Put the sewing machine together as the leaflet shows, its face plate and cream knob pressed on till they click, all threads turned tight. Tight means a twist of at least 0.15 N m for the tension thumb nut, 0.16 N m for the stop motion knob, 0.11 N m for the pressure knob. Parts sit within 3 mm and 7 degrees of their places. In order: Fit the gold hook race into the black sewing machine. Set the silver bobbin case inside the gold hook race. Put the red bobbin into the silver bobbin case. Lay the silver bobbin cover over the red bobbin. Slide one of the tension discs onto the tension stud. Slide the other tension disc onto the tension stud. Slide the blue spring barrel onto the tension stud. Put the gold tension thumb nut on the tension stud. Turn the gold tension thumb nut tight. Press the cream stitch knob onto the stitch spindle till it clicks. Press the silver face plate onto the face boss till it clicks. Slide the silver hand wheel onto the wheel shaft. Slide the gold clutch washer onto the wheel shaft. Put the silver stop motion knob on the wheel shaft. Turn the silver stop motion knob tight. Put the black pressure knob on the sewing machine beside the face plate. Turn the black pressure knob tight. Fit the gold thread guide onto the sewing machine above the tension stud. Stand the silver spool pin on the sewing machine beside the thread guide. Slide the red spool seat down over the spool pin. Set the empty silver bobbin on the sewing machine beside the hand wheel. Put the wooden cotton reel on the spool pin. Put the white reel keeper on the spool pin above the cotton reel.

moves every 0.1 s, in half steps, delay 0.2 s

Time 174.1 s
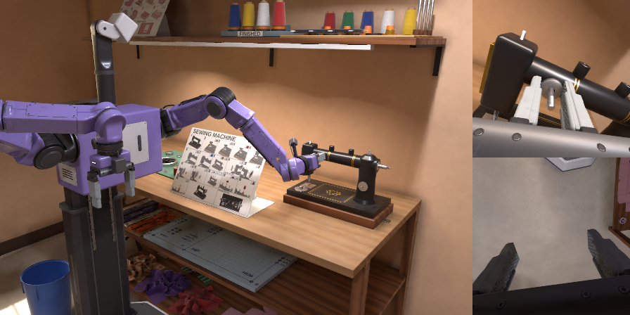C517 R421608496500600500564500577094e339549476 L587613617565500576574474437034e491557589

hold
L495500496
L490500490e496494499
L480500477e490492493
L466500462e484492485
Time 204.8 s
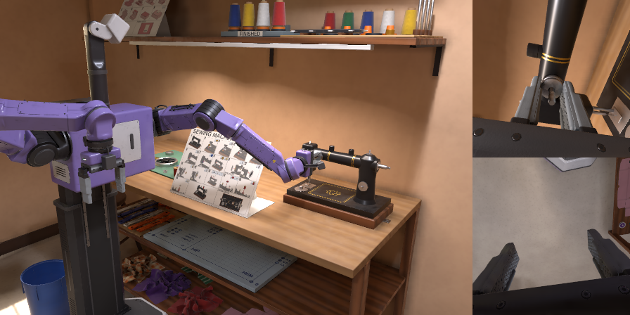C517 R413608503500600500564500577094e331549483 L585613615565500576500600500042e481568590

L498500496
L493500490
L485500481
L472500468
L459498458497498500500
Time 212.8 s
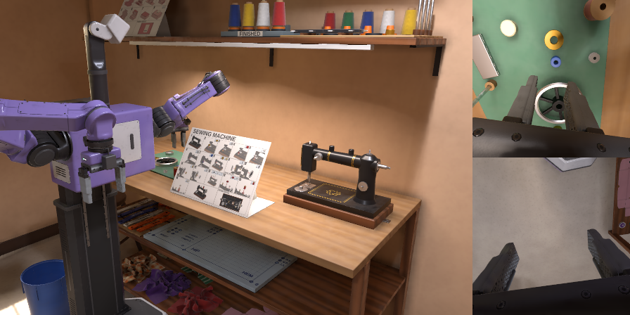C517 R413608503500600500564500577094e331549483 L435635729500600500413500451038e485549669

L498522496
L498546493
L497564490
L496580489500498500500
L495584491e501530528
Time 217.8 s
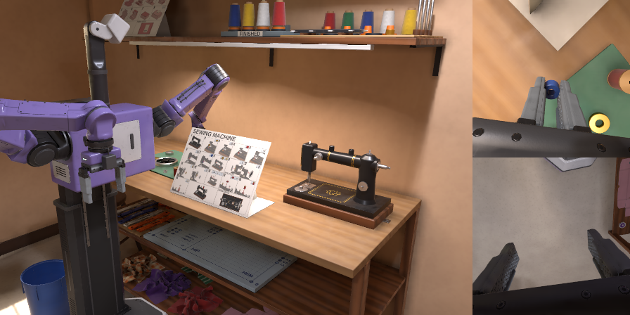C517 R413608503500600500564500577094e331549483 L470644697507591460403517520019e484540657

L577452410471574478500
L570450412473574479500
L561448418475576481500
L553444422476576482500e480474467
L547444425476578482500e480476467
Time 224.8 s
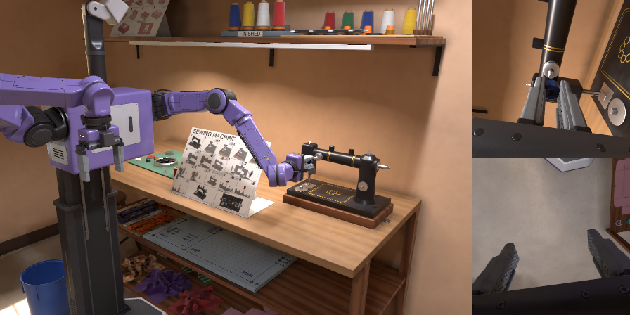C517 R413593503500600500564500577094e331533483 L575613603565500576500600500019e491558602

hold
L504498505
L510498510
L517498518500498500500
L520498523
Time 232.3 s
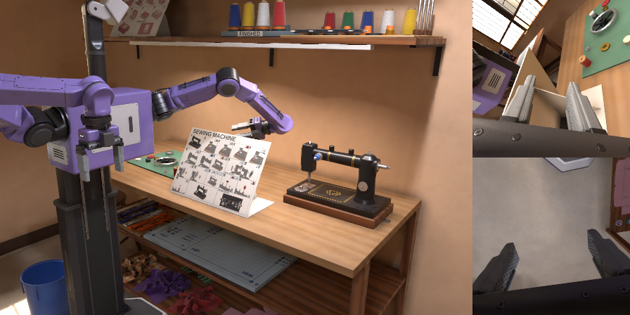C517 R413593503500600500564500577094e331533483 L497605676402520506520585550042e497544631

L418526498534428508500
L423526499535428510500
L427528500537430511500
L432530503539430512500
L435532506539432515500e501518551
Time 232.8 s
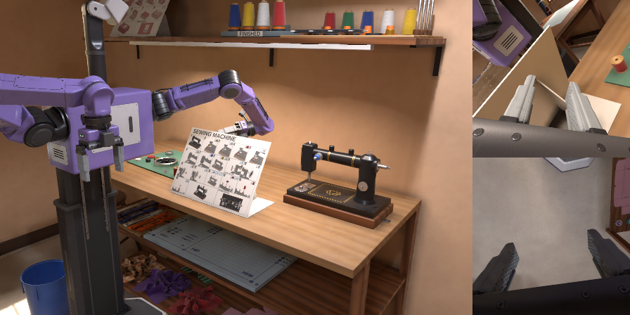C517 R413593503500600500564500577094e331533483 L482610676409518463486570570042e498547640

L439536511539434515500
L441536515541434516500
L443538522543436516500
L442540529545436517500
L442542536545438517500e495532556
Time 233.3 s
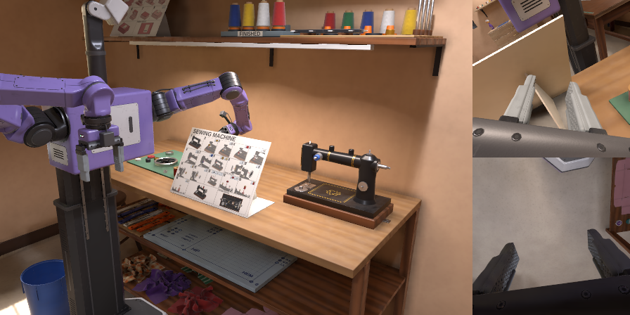C517 R413593503500600500564500577094e331534483 L470617678431525432447548570042e498550651

L443544542544438519500e493534555
L442544549545440520500
L441544558547440521500
L436544567548440519500
L434544576549440518500
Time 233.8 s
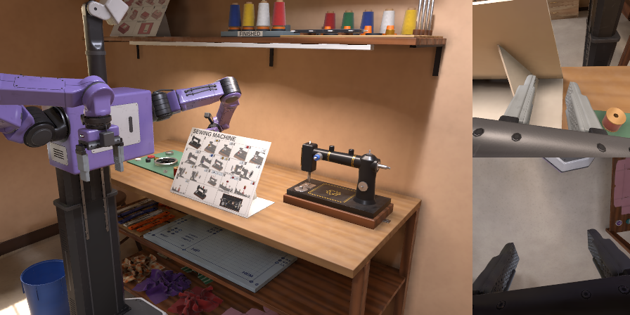C517 R413593503500600500564500577094e331533483 L460624685457539419419523554042e497557663

L429544582551442519500
L427540592551442519500
L422538602553444520500
L418536611554444519500
L410532620555444520500
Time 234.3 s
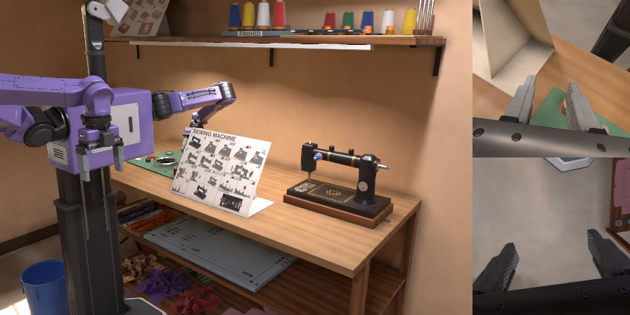C517 R413593503500600500564500577094e331533483 L445633702485564425402496517042e490562677

L404526628557444518500
L400518637558446517500
L396512645559446515500
L393504650559448515500
L390496653560450514500
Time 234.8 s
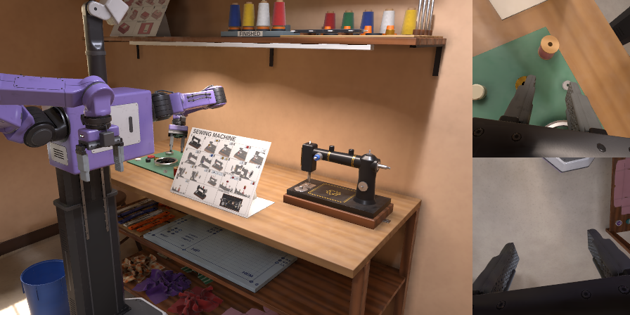C517 R413593503500600500564500577094e331533483 L429638724498585447403486480042e478568692

L392486654561454512500
L395480654560458511500
L406476635554464509500
L426480607541472506500
L451486573529482505500
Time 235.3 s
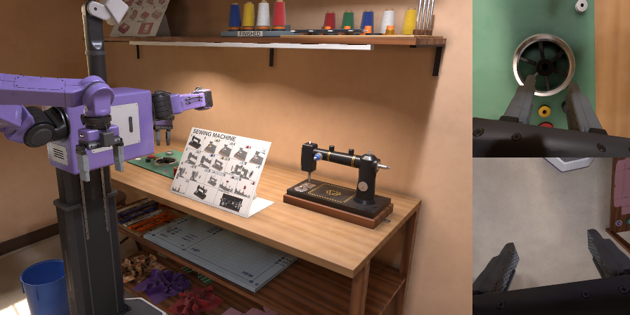C517 R413593503500600500564500577094e331533483 L406636756502599487418494443042e463571703

L476492542
hold
hold
L502500501501500498500
L500500500
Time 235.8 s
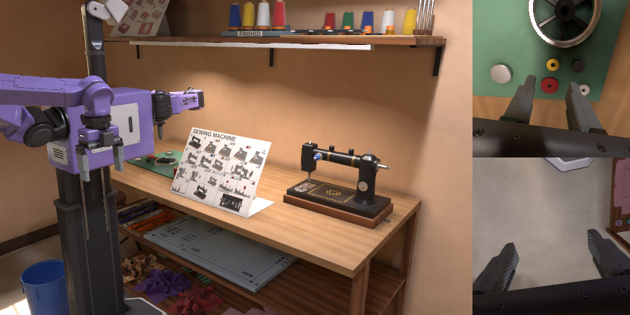C517 R413593503500600500564500577094e331533483 L400635766500600500423500437042e458571705

hold
hold
hold
hold
hold
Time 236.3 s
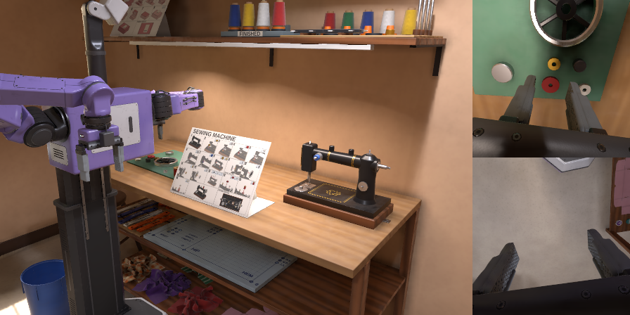C517 R413593503500600500564500577094e331533483 L400635766501600500423501437042e457571705

hold
hold
hold
hold
hold
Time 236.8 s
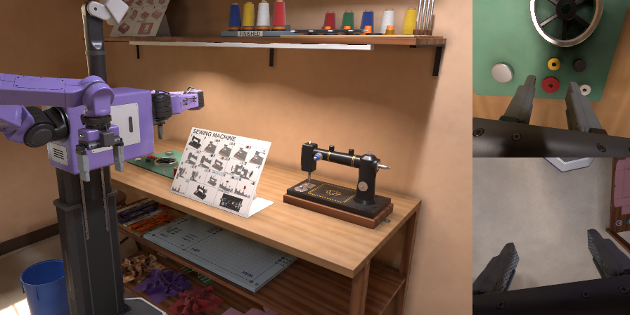C517 R413593503500600500564500577094e331533483 L400635766501600500423501437042e457571705

hold
hold
hold
hold
hold
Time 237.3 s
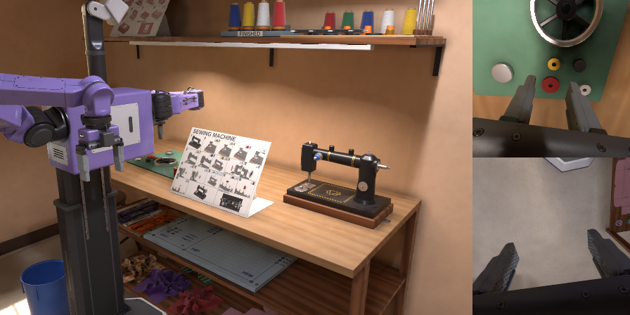C517 R413593503500600500564500577094e331533483 L400635766501600500423501437042e457571705

hold
hold
hold
hold
hold
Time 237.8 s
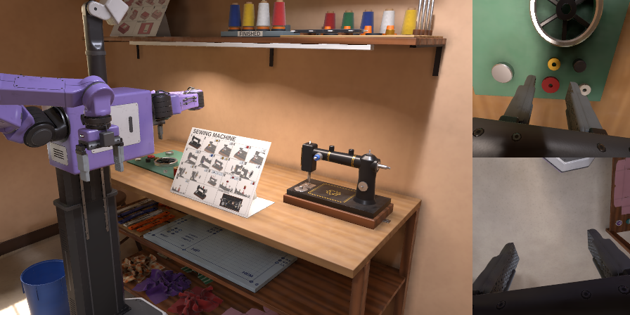C517 R413593503500600500564500577094e331533483 L400635766501600500423501437042e457571705

hold
hold
hold
hold
hold
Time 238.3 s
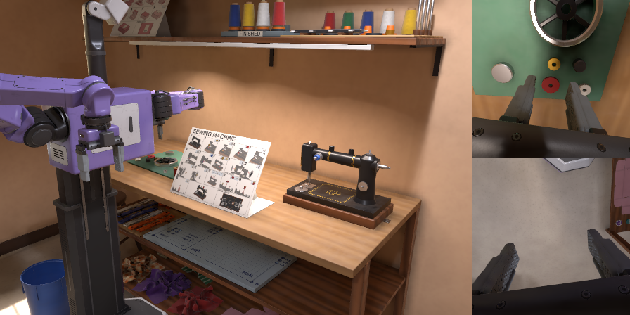C517 R413593503500600500564500577094e331533483 L400635766501600500423501437042e457571705

hold
hold
hold
hold
hold
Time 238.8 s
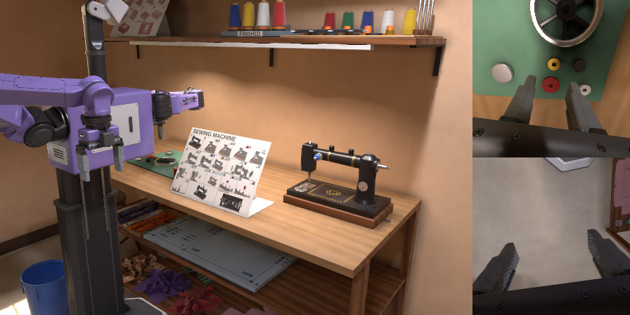C517 R413593503500600500564500577094e331533483 L400635766501600500423501437042e457571705

hold
hold
hold
hold
hold
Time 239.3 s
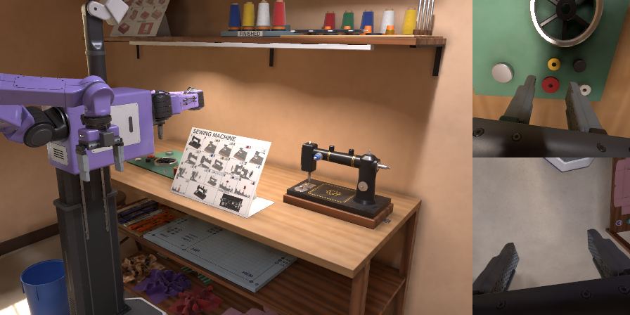C517 R413593503500600500564500577094e331533483 L400635766501600500423501437042e457571705

hold
hold
hold
hold
hold
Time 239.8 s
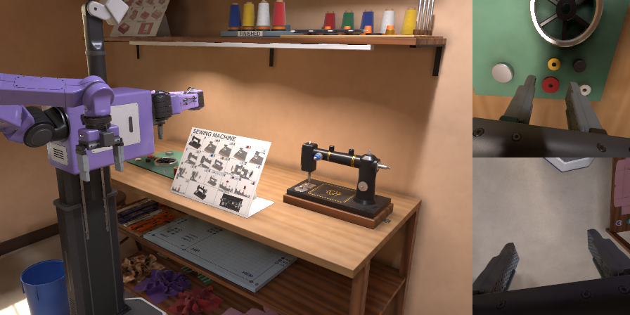C517 R413593503500600500564500577094e331533483 L400635766501600500423501437042e457571705

hold
hold
hold
hold
hold
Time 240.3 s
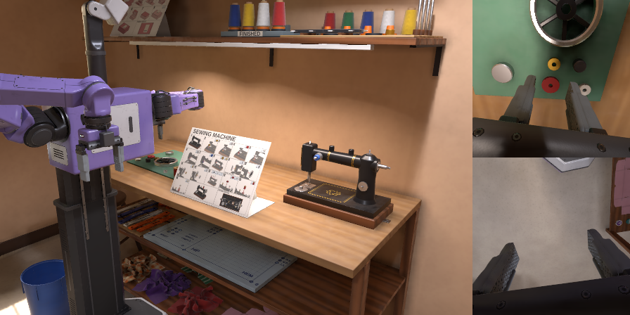C517 R413593503500600500564500577094e331533483 L400635766501600500423501437042e457571705

hold
hold
hold
hold
hold
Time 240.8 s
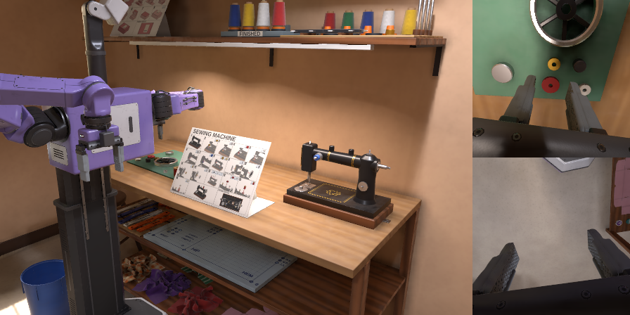C517 R413593503500600500564500577094e331533483 L400635766501600500423501437042e457571705

hold
hold
hold
hold
hold
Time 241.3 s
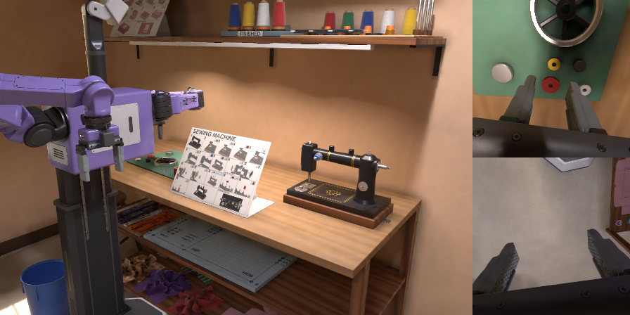C517 R413593503500600500564500577094e331533483 L400635766501600500423501437042e457571705

L500510500
L498524499
L497550498
L495570496
L495584496500498503500
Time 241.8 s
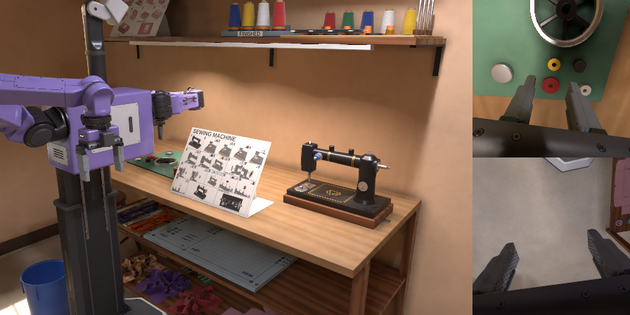C517 R413593503500600500564500577094e331533483 L400636766501600500423501437042e457572705

L495588496
L497582498
L497570498
L498552499
L500534500
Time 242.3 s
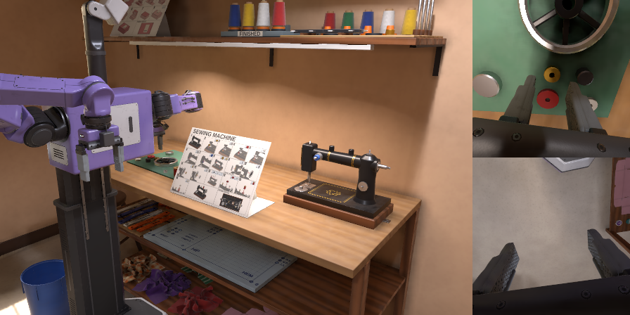C517 R413593503500600500564500577094e331533483 L399653765500600500423500436042e454575706

L500518500
hold
hold
hold
hold
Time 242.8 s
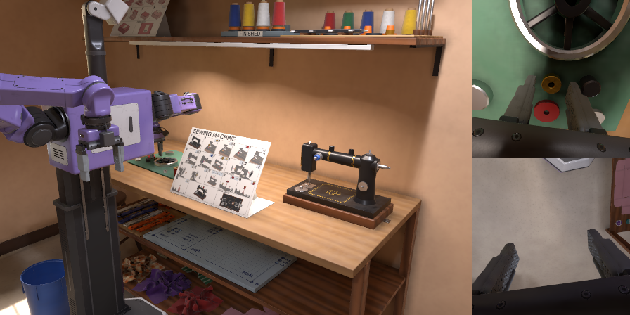C517 R413593503500600500564500577094e331533483 L399658765500600500423500436042e453576706

hold
L500500500
hold
hold
hold
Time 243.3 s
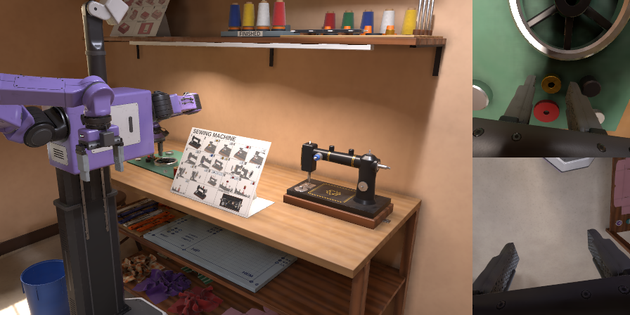C517 R413593503500600500564500577094e331533483 L399658765500600500423500436042e453576706

L500508500
L500514500
L500522500
L498522499498500499500
L498518499
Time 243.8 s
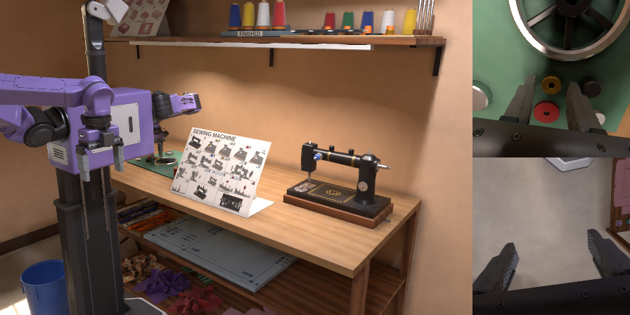C517 R413593503500600500564500577094e331533483 L399659765500600500423500436042e453577707

L500510500
hold
L500500500500500500460
L500500500500500500460
L500500500500500500466
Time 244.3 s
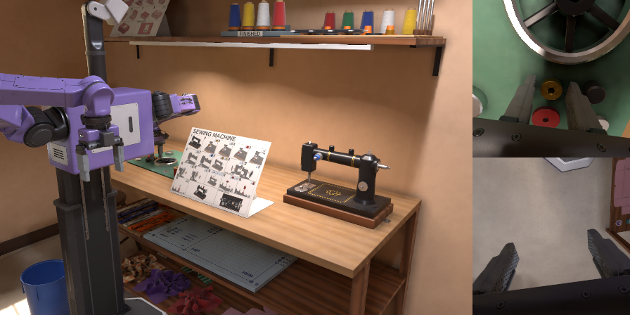C517 R413593503500600500564500577094e331533483 L399662765500600500423500436042e452578707

hold
hold
hold
hold
hold
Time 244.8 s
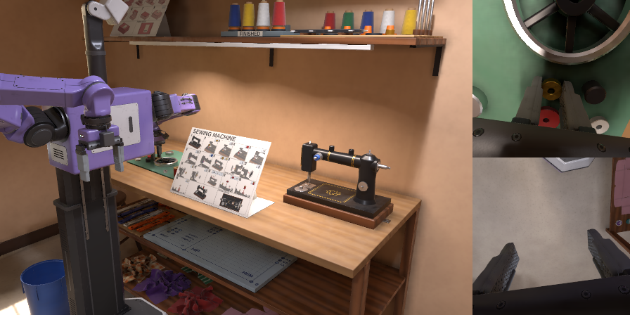C517 R413593503500600500564500577094e331533483 L399662765500600500423500436026e452578707

hold
hold
L500492500
L500482500
L501462498
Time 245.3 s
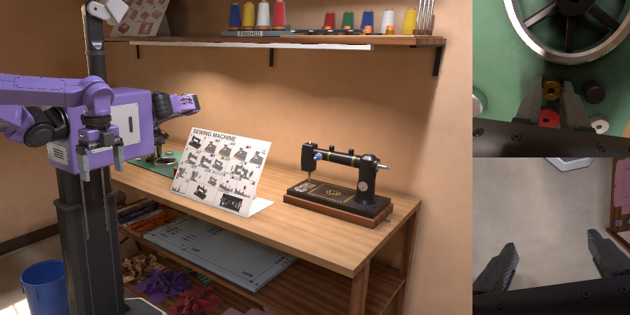C517 R413593503500600500564500577094e331533483 L399662765500600500423500436026e452578707

L508446496
L532434484500504503500
L562430472500506503500
L603436455499510504500
L635444440498514506500
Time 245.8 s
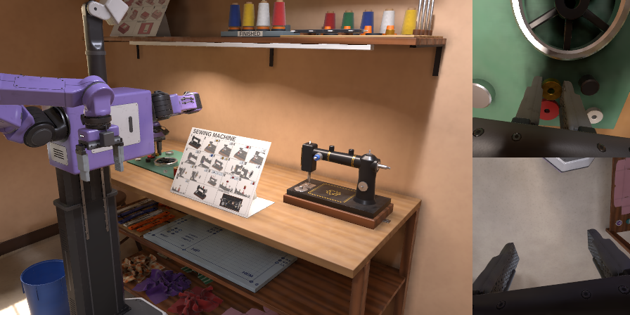C517 R412593503500600500564500577094e331533483 L401653764500600500423500437026e459574705

L658452429497516508500
L667458424497516508500e629456387
L668462422497516508500e614456381
L670464424497516508500e599454374
L670468424497518508500e584460371
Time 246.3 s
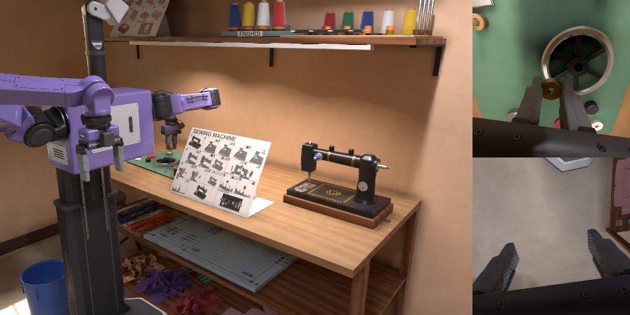C517 R413593503500600500564500577094e331533483 L431642751495600500417496445026e483566687

L670470424497518508500e572464364
L671476422497518508500e558470365
L673480423497518508500e543472374
L671482425495518506500e532476383
L671486425495518506500e522480393
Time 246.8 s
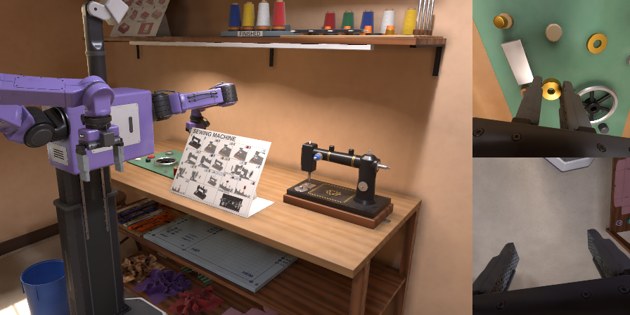C517 R413593503500600500564500577094e331534483 L460637738490599500412491454026e498559661

L670490424495516506500e514486403
L670492424498516506500e509490416
L668494422498516506500e505492428
L665492423500514507500e502496438
L659486418504510508500e501500440
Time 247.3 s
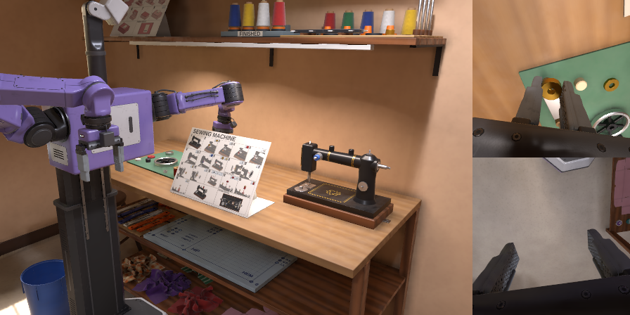C517 R413593503500600500564500577094e331533483 L497635722484599499407485465026e501557642

L649474415510502507500e497498435
L639462408518496509500e495496431
L630452403523490510500e492500428
L624446401527488511500e490500434
L621442401528486509500e490502447
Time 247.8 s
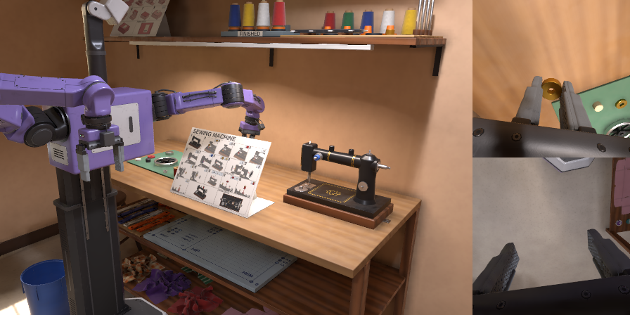C517 R413593503500600500564500577094e331533483 L523631707479598505407482467026e500556629

L620442403530486508500e494502465
L613446408528486506500e498506483
L594454423524488505500
L569466442518490503500
L541480466512494501500
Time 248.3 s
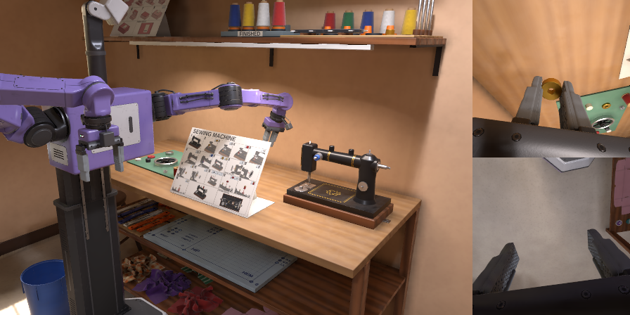C517 R413593503500600500564500577094e331533483 L547620688472594521412484455026e499557622

L521490483
hold
hold
hold
hold
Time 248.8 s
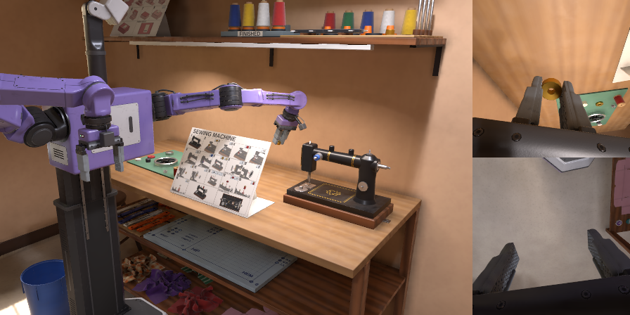C517 R413593503500600500564500577094e331533483 L554617682470592526414486452026e499557623

hold
hold
Le497474510
Le494454521
Le491440531
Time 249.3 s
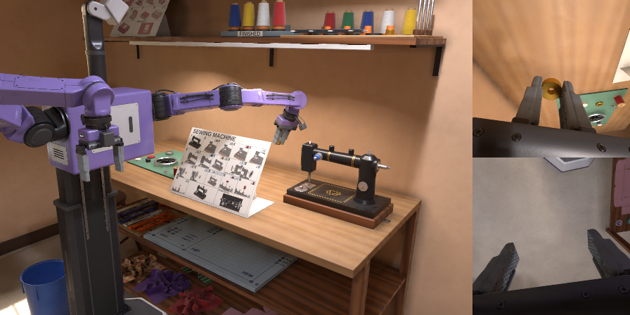C517 R413593503500600500564500577094e331533483 L554617682470592526414486451026e499557624

Le492440540
Le489440544
Le488444551
Le486448557
Le485454562
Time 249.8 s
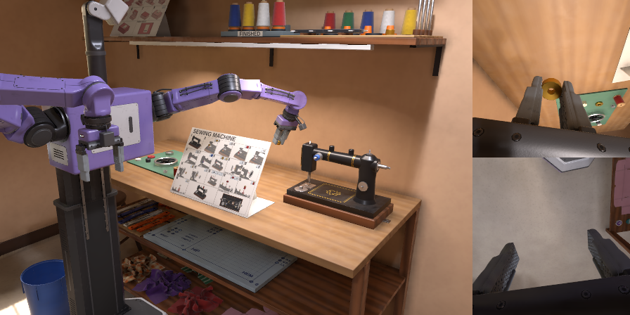C517 R413593503500600500564500577094e331533483 L554617682470592526414486451026e498545631

Le484462566
Le485468569
hold
hold
hold
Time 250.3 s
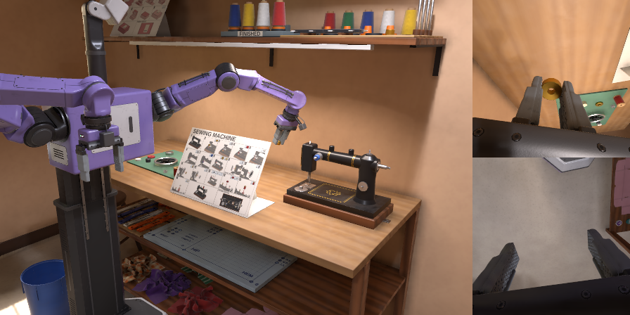C517 R413593503500600500564500577094e331533483 L554617682470592526414486451026e495538643

hold
hold
hold
hold
hold
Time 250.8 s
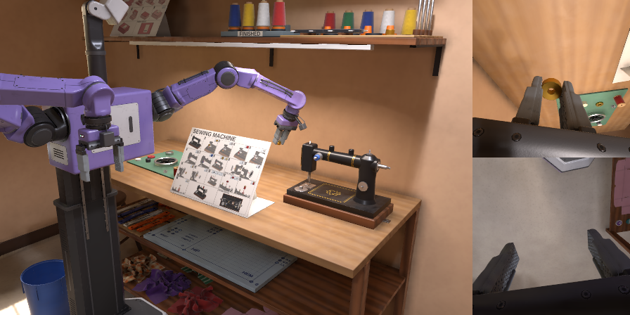C517 R413593503500600500564500577094e331533483 L554617682470592526414486452026e495538644

hold
hold
hold
hold
hold
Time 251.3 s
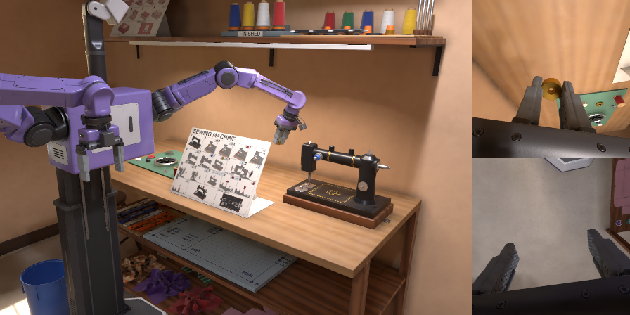C517 R413593503500600500564500577094e331533483 L554617682470592526414486452026e495538644

hold
L499490494503506502500
L498478486508516506500
L499458474513532513500
L501440463521546519500e486474449
